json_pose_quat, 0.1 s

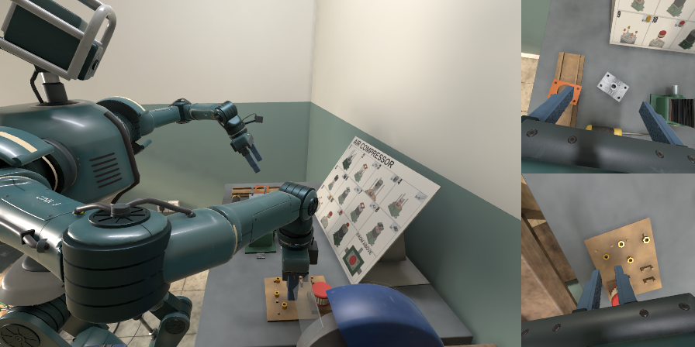R 516 -183 63, 0 0 -100, 11 99 0, 22. L 465 288 174, 50 -5 -87, -11 -99 -1, 103. Base. Camera 432 -598 497, 4 92 -38, 100 -5 -1
{"right": {"position": [0.516, -0.183, 0.063], "rotation": [0.002, -0.056, -0.998, -0.001], "gripper": 0.022}, "left": {"position": [0.465, 0.288, 0.174], "rotation": [0.012, 0.965, -0.054, 0.257], "gripper": 0.103}, "base": [0.000, 0.000, 0.000]}

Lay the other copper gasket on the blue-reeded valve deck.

{"left": {"position": [0.469, 0.333, 0.141], "rotation": [0.015, 0.964, -0.067, 0.258]}}
